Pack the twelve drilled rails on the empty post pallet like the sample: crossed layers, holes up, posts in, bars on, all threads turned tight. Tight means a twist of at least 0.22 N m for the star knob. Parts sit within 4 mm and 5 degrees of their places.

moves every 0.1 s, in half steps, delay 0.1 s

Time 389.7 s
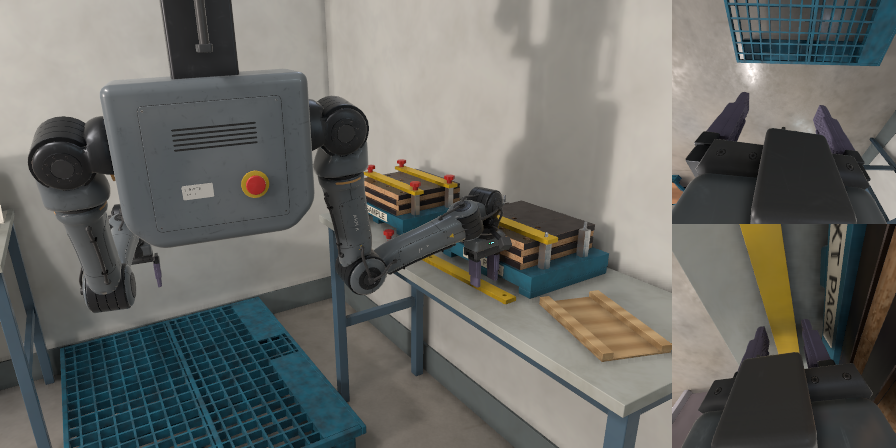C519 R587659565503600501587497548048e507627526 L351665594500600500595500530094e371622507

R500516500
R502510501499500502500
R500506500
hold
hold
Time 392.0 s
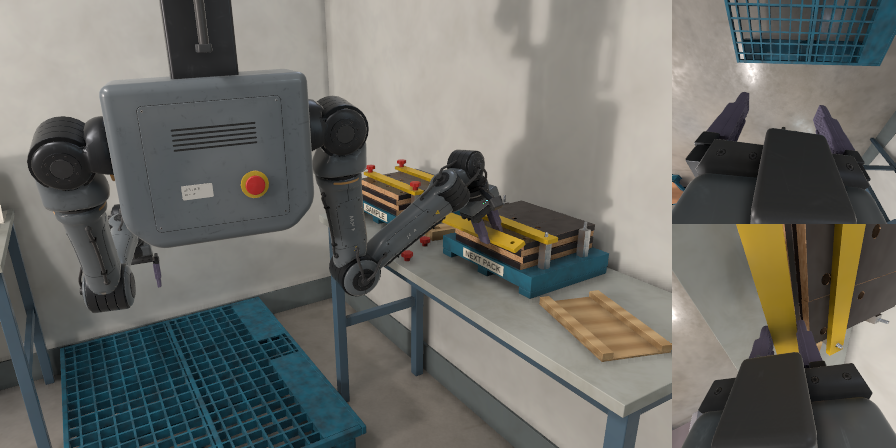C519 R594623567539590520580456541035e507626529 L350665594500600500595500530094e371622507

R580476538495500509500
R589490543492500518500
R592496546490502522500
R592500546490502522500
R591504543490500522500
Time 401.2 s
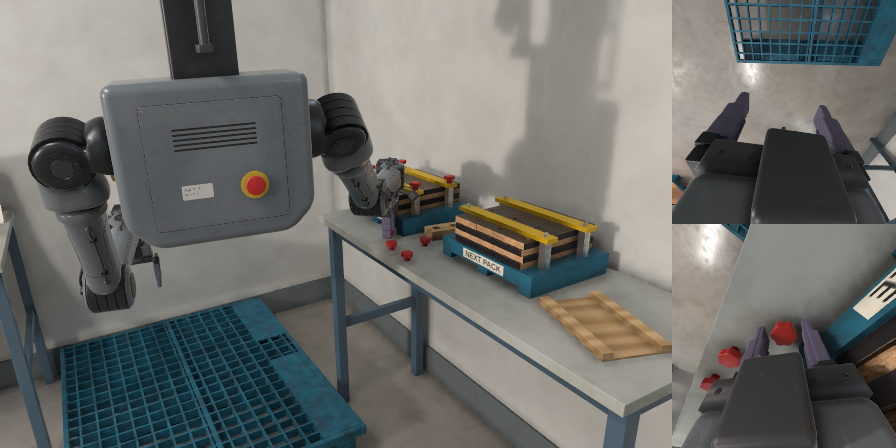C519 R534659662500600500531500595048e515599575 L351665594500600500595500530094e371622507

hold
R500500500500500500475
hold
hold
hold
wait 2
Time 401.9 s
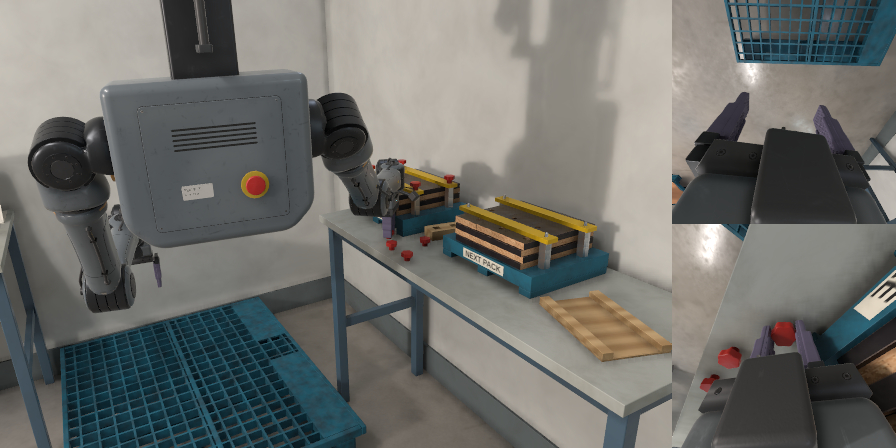C519 R535659662500600500531500595032e515599575 L351665594500600500595500530094e371622507

R500498500500500500490
R500492500501500496490
R502482501503500492500
R507464492506500487500
R515448480511500480500
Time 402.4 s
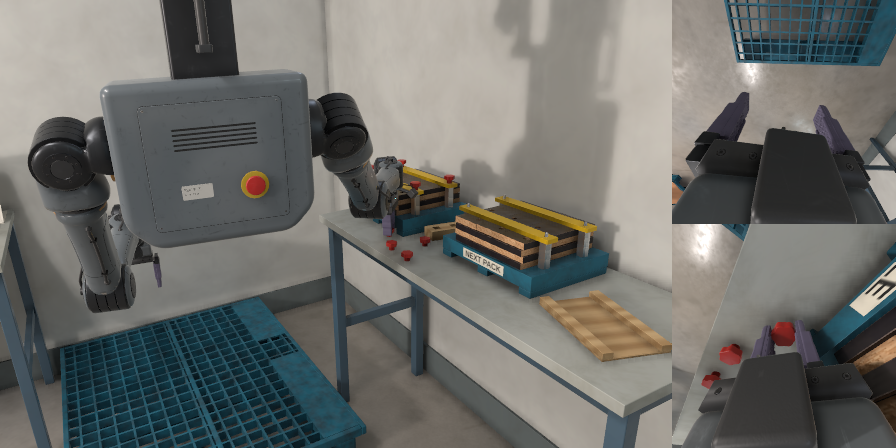C519 R535654661505600503531496595032e514602572 L351665594500600500595500530094e371622507

R525436462513498475500
R534428448514498471500
R544424439514500471500
R550424434514500471500
R553426431511498472500
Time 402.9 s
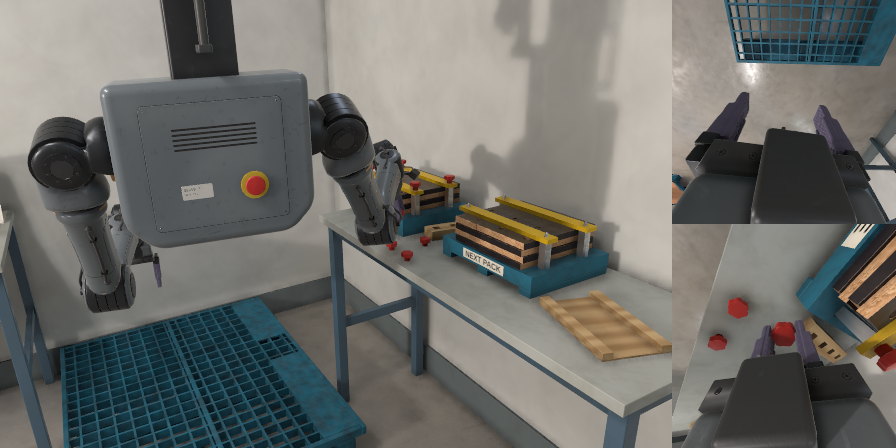C519 R545635647531594517526474593032e520614555 L351665594500600500595500530094e371622507

R553428431510498476500
R556434432506498481500
R562444434504500487500
R572460438503500492500
R582474439499498497500e503508473
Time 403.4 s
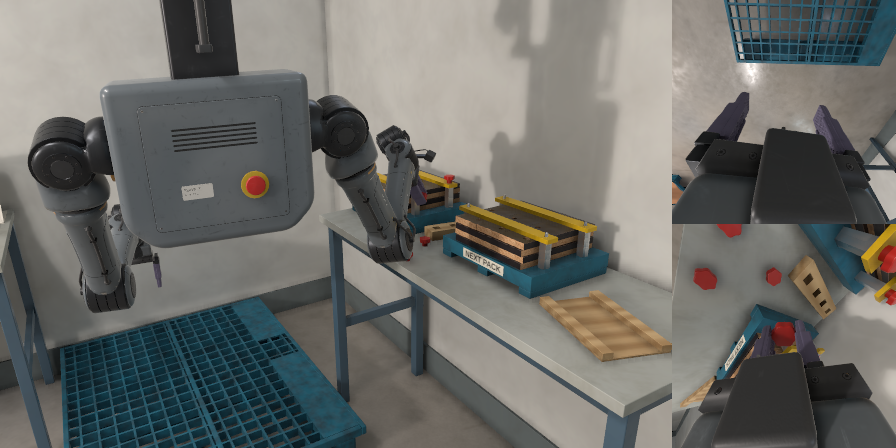C519 R562618629545586524520465591032e525618542 L351665594500600500595500530094e371622507

R587486443497498503500
R593492445496498507500
R594496445496498507500
R594498445496498507500
R594498445495498509500
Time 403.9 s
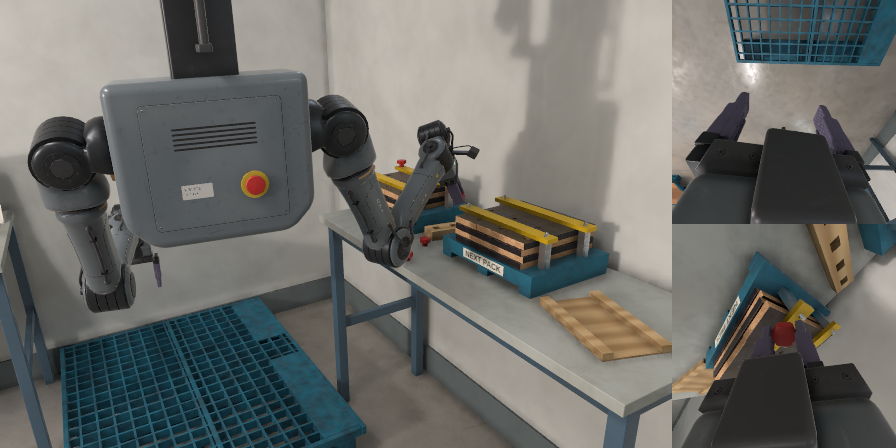C519 R587616613539590522519469593032e523618543 L351665594500600500595500530094e371622507

R594496445495498509500
R594496445493500508500
R596496446494500506500
R596496446496498507500
R594498445495498509500
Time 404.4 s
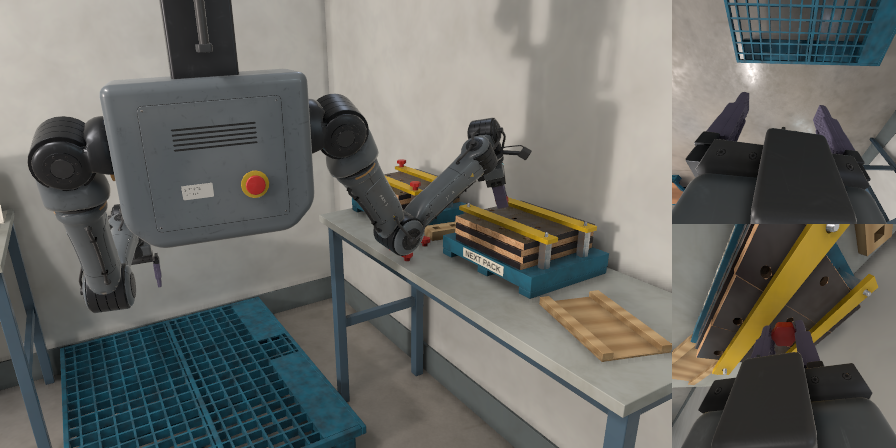C519 R613616598530594518520475595032e533611549 L351665594500600500595500530094e371622507

R594496447493500508500
R594496445493500508500
R594496445493500508500
R594496445494500506500
R586496451494498506500
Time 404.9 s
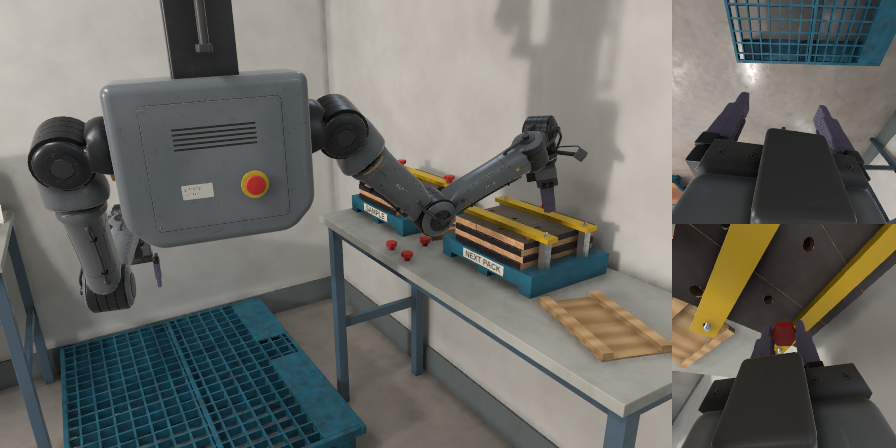C519 R639615583522597512522483596032e553598546 L351665594500600500595500530094e371622507

R573498459494498506500
R552498471
R531498483497498501500
R513500492496486499500
R503500497495474496500
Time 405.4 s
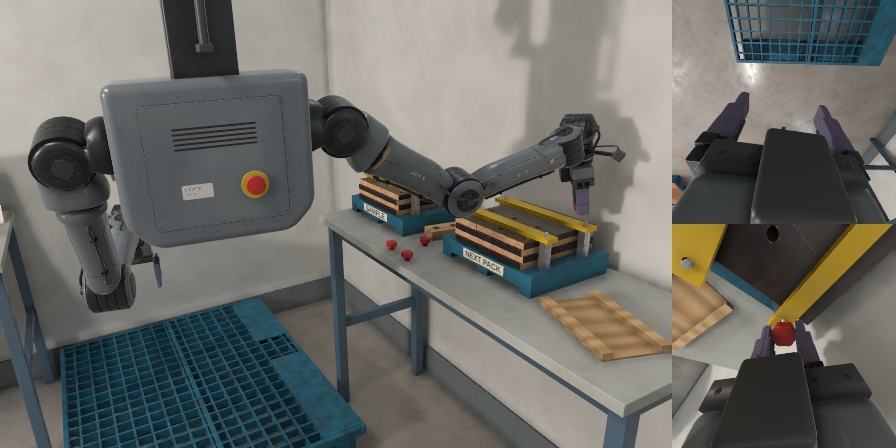C519 R652615576518598509516488598032e563588541 L351665594500600500595500530094e371622507

R500500500496480499500
hold
R500500500500500500500
R500500500
hold
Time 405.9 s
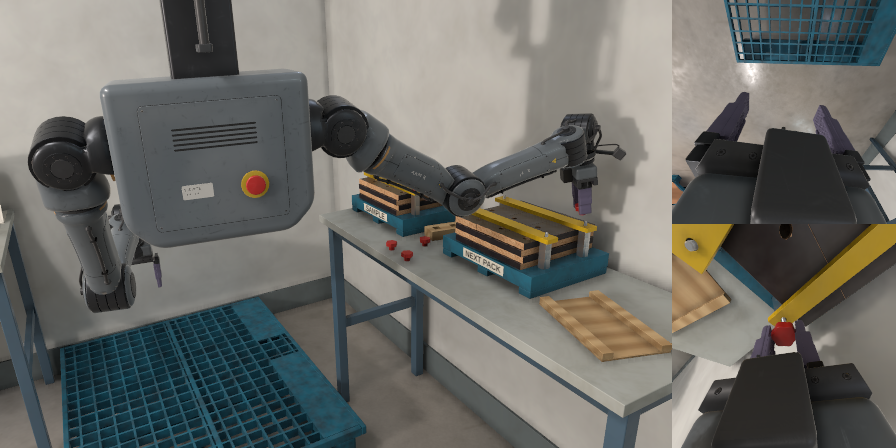C519 R652615576518598509508489599032e564587541 L351665594500600500595500530094e371622507

R502504501
R504510499
R507516498
R509516499
R508514501
